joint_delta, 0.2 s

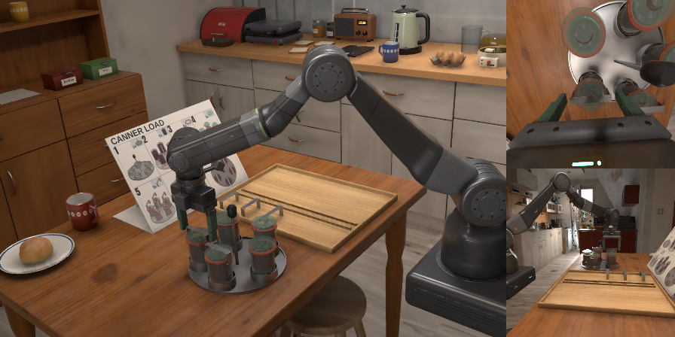R joints -37 55 54 0 71 -53, 615 341 865, 0 0 -100, -100 -1 0, 92. Torso joints 392. Base. Camera -292 1112 1536, 62 -68 -40, -76 -65 -8

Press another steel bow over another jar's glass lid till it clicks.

R501490495500515499500 B500500500
